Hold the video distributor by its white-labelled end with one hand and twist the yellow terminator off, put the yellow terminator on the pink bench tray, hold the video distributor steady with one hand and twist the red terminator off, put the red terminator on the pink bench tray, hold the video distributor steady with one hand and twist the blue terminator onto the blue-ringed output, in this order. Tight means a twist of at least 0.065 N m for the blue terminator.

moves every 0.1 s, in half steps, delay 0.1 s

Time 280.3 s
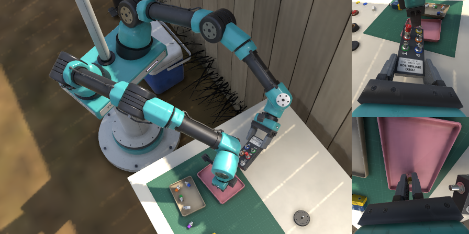C562 R514889378500600500559500581010 L546879414451547427430528565060

R500506500
R500506500
R500506500
R500506500
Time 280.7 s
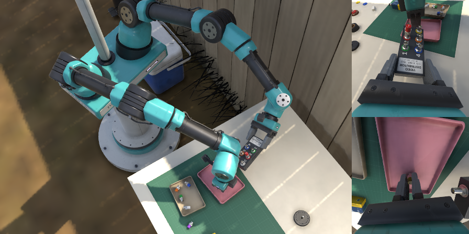C562 R514891378500600500559500581010 L546879414451547427430528565060

R500500500 L500500500500500500500
hold
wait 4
R500500500500500500518
hold
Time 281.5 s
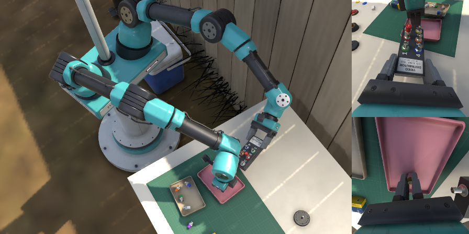C562 R514891378500600500559500581010 L546879414451547427430528566060

hold
hold
R500496500
R502482501
